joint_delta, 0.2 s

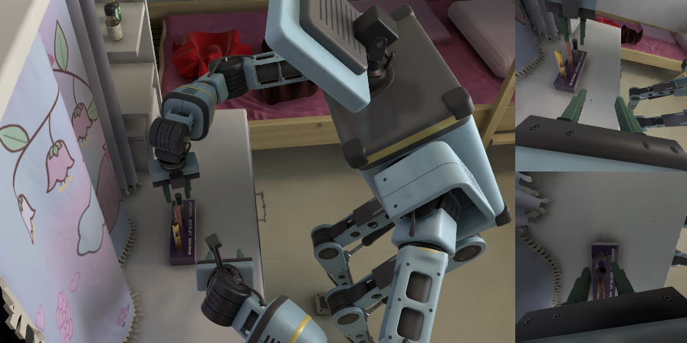R joints 108 11 -73 79 -107 102 144, 557 -28 844, 1 -2 -100, -98 -18 0, 37. L joints 81 63 -52 111 -60 65 -60, 458 191 882, -5 -82 -58, -100 5 0, 52. Torso joints 340. Base. Camera 483 800 1805, -10 -67 -73, -99 13 2

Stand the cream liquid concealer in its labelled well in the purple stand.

R499553523612481472529506 L500500500500500500501500 B500500500
